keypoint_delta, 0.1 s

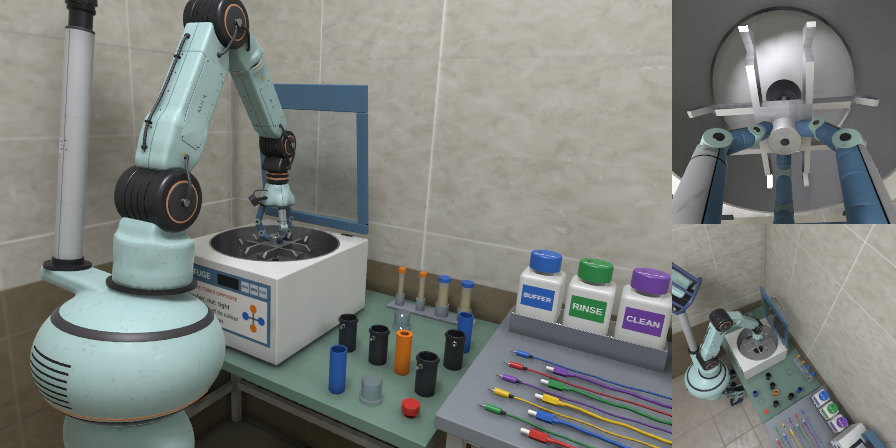R -148 354 1261, -1 100 2, -43 -2 90, 29, tips 0 -22 145, 21 11 146, -19 11 146. Base. Camera 1296, 1 24 97, 100 -4 0

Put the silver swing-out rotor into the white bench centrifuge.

R500514499493499514506500488t500524488i467481476m532484479
